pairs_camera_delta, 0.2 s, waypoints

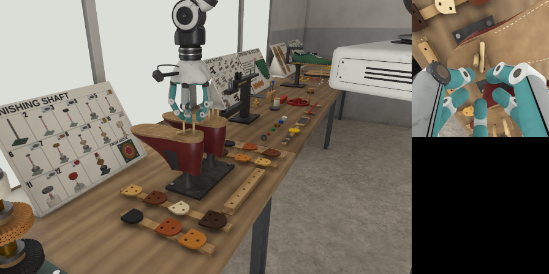R -39 -61 800, 0 93 37, 27 -36 89, 32, tips 0 -24 147, 23 -7 147, 14 19 146, -14 19 147, -22 -7 147. Camera 464, -1 -93 -37

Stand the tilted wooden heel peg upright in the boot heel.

position x=-1 y=+16 z=+6 rotation rx=+0.0 ry=-0.7 rz=-0.3 grip=-2 thumb thumb_x=+0 thumb_y=+1 thumb_z=+0 index index_x=-1 index_y=+0 index_z=+0 middle middle_x=+0 middle_y=-1 middle_z=+0 ring ring_x=+1 ring_y=-1 ring_z=+0 little little_x=+1 little_y=+0 little_z=+0
